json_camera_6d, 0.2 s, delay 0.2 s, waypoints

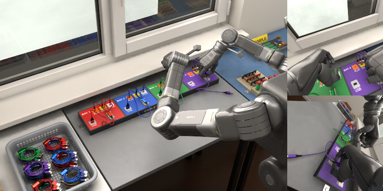R 297 -91 1781, -8 68 73, -84 35 -42, 1, tips 18 35 106, 19 57 108, 7 44 65, -10 42 58, -21 41 53. L 157 -128 1728, 28 46 84, 50 68 -54, 6, tips 17 -32 106, 18 -63 108, 6 -44 74, -10 -40 66, -21 -39 60. Base. Camera 1160, 0 -75 -67
{"right": {"position": [0.297, -0.091, 1.781], "rotation": [0.542, 0.641, -0.543, -0.837, 0.353, -0.418], "gripper": 0.001, "thumb": [0.018, 0.035, 0.106], "index": [0.019, 0.057, 0.108], "middle": [0.007, 0.044, 0.065], "ring": [-0.010, 0.042, 0.058], "little": [-0.021, 0.041, 0.053]}, "left": {"position": [0.157, -0.128, 1.728], "rotation": [0.819, -0.573, 0.041, 0.500, 0.675, -0.543], "gripper": 0.006, "thumb": [0.017, -0.032, 0.106], "index": [0.018, -0.063, 0.108], "middle": [0.006, -0.044, 0.074], "ring": [-0.010, -0.040, 0.066], "little": [-0.021, -0.039, 0.060]}, "base": [0.000, 0.000, 0.000]}

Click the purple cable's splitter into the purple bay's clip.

{"right": {"position": [0.299, -0.087, 1.777], "rotation": [0.520, 0.650, -0.554, -0.851, 0.338, -0.402], "gripper": 0.000, "thumb": [0.018, 0.038, 0.104], "index": [0.019, 0.053, 0.106], "middle": [0.007, 0.044, 0.065], "ring": [-0.010, 0.042, 0.057], "little": [-0.021, 0.041, 0.053]}, "left": {"position": [0.157, -0.128, 1.728], "rotation": [0.821, -0.570, 0.042, 0.498, 0.677, -0.542], "gripper": 0.007, "thumb": [0.017, -0.032, 0.106], "index": [0.018, -0.063, 0.108], "middle": [0.006, -0.044, 0.074], "ring": [-0.010, -0.040, 0.065], "little": [-0.021, -0.039, 0.060]}, "base": [0.000, 0.000, 0.000]}
